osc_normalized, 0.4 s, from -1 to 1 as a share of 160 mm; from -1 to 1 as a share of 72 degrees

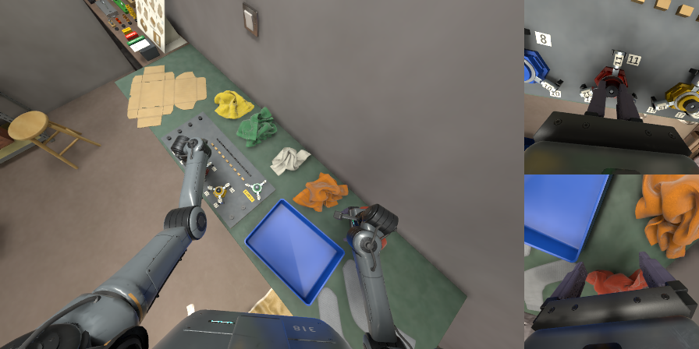R 299 -330 144, 0 0 -100, 100 0 0, 94. L 547 339 56, 0 0 -100, -69 -73 0, 23. Base. Camera 216 4 869, 36 2 -93, 7 -100 0

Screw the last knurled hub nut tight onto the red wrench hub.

[0.000, 0.000, 0.000, 0.000, 0.000, 0.000, -1.00, -0.006, -0.001, -0.001, 0.004, 0.002, -0.671, 1.00, 0.000, 0.000, 0.000]
